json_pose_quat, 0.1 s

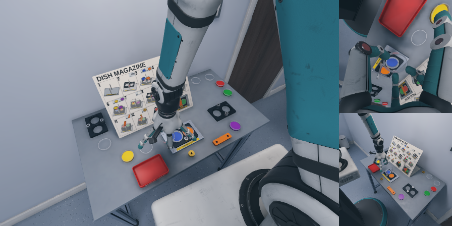R 406 81 122, 0 1 -100, 97 -24 0, 50, tips 0 -33 135, 106 -35 134, 19 27 135, -20 27 135, -101 -33 139. Base. Camera 96 205 687, 57 -25 -78, -40 -92 0
{"arm": {"position": [0.406, 0.081, 0.122], "rotation": [0.004, -0.787, -0.617, -0.004], "gripper": 0.050, "thumb": [0.000, -0.033, 0.135], "index": [0.106, -0.035, 0.134], "middle": [0.019, 0.027, 0.135], "ring": [-0.020, 0.027, 0.135], "little": [-0.101, -0.033, 0.139]}, "base": [0.000, 0.000, 0.000]}

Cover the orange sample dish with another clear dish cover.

{"arm": {"position": [0.421, 0.032, 0.138], "rotation": [-0.002, -0.784, -0.621, 0.000], "gripper": 0.035, "thumb": [0.000, -0.026, 0.132], "index": [0.107, -0.035, 0.134], "middle": [0.015, 0.022, 0.132], "ring": [-0.016, 0.022, 0.132]}}
